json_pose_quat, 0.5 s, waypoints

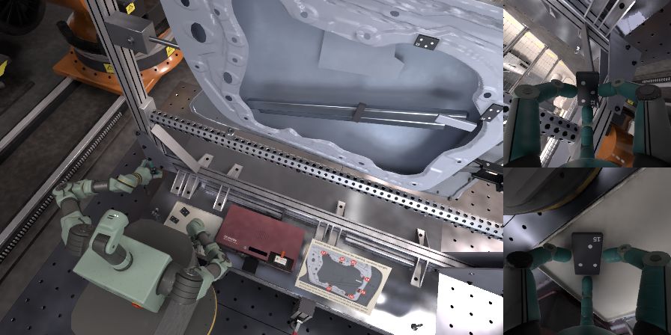R 374 -29 346, 0 0 -100, 89 45 0, 50, tips 0 -33 134, 28 17 134, -29 17 134. L 523 266 740, 76 0 -65, -59 40 -70, 33, tips 0 26 133, 21 -12 133, -20 -11 132. Base. Camera -102 -472 2155, 50 17 -85, 37 -93 4
{"right": {"position": [0.374, -0.029, 0.346], "rotation": [0.000, -0.526, -0.850, 0.001], "gripper": 0.050, "thumb": [0.000, -0.033, 0.134], "index": [0.028, 0.017, 0.134], "middle": [-0.029, 0.017, 0.134]}, "left": {"position": [0.523, 0.266, 0.740], "rotation": [0.351, -0.496, 0.760, -0.232], "gripper": 0.033, "thumb": [0.000, 0.026, 0.133], "index": [0.021, -0.012, 0.133], "middle": [-0.020, -0.011, 0.132]}, "base": [0.000, 0.000, 0.000]}

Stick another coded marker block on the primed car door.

{"right": {"position": [0.373, -0.029, 0.341], "rotation": [-0.001, -0.526, -0.851, 0.000], "gripper": 0.042, "thumb": [0.000, -0.028, 0.133], "index": [0.024, 0.014, 0.133], "middle": [-0.024, 0.014, 0.133]}, "left": {"gripper": 0.018, "thumb": [0.000, 0.022, 0.131], "index": [0.017, -0.007, 0.130], "middle": [-0.019, -0.010, 0.132]}}
